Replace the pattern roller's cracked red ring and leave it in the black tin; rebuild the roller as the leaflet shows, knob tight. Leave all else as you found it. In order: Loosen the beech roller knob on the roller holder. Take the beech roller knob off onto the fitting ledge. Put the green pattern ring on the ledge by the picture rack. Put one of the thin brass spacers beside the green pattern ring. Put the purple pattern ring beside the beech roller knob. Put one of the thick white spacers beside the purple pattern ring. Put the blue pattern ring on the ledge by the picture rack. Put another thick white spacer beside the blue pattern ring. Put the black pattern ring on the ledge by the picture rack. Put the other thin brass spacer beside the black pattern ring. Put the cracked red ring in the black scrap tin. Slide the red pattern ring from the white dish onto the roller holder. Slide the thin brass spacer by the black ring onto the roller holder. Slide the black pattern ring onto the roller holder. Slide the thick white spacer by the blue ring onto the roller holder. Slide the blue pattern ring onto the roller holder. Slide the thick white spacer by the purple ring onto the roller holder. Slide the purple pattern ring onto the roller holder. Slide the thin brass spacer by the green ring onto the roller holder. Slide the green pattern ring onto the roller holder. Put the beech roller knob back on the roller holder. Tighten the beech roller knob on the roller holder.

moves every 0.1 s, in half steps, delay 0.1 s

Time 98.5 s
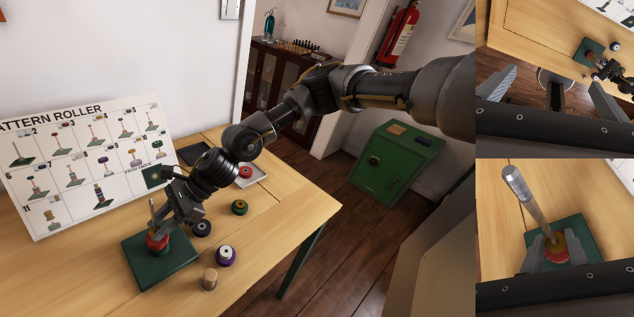C538 R468617331435567464452500588031e562541381 L423517298500600500565500576110e444446237

R500392500e505426523
R500382500
R500382500
R500390500
R509416505
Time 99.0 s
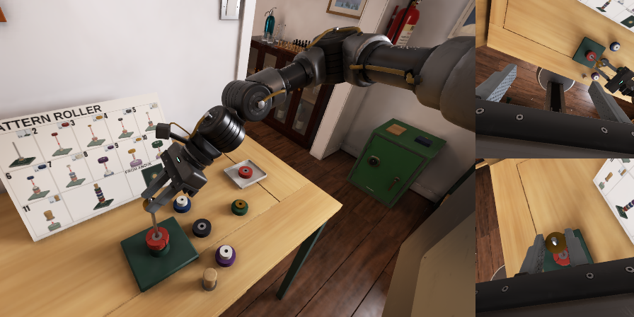C538 R468592331435567464452500588031e564526386 L423517298500600500565500576110e444446237

R519444513
R538486525
R553522537500500500500
R561558544e567524508
R559584543
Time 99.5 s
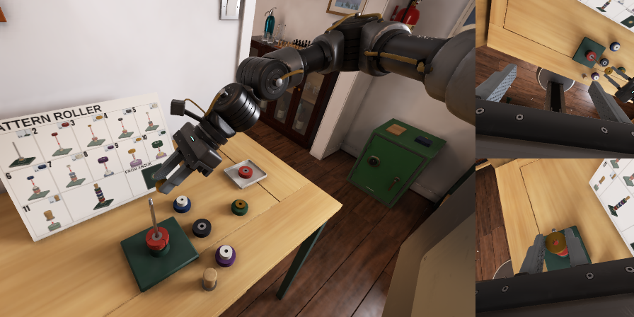C538 R476586336435567464452500588031e573519388 L423517298500600500565500576110e444446237

R551600536
R543610529
R536614525
R534616524
R532608524e511552487
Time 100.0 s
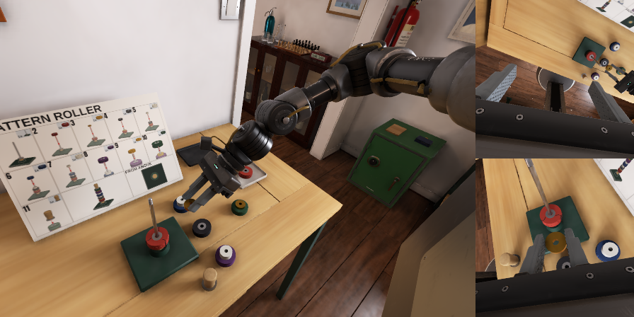C538 R487612344435567464452500588031e584532387 L423517298500600500565500576110e444446237

R529596520
R523570514
R516548510
R507520504
hold
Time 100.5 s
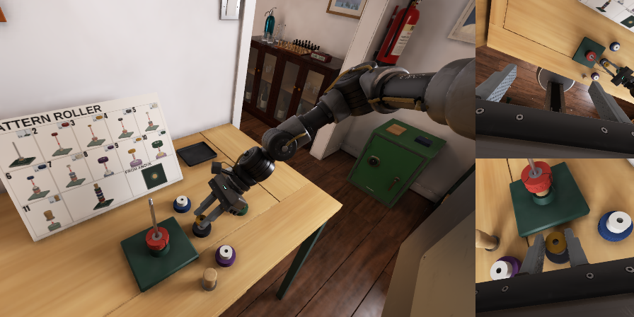C538 R493630348435567464452500588031e585542384 L423517298500600500565500576110e444446237

hold
R500508500
R499516502
R500520500
R500518500
R500516500
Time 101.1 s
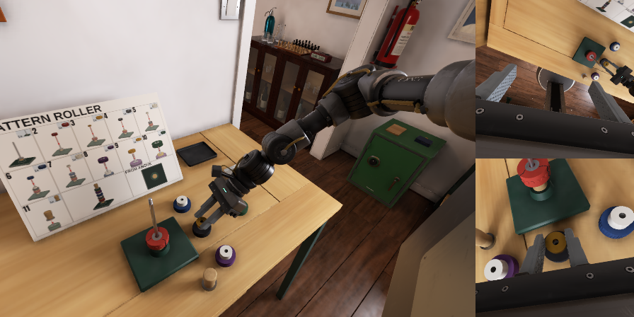C538 R493633349435567464452500588031e585544383 L423517298500600500565500576110e444446237

R500510500
hold
hold
hold
R502500501500500500510
R502500501500500500508
